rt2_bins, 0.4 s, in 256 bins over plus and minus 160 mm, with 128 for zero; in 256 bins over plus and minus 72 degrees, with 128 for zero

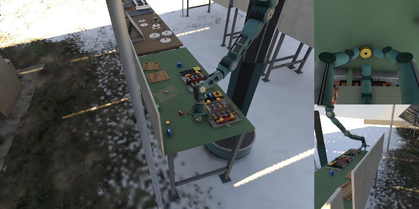R 536 -192 886, -13 -6 -99, -88 -46 14, 34, tips 0 -25 153, 22 13 152, -22 13 153. Base. Camera 1405 71 1890, -60 -41 -69, -50 86 -9

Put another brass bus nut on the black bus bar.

0 128 128 117 128 128 128 196 128 128 128 128 128 128 128 128 128 128 128 128
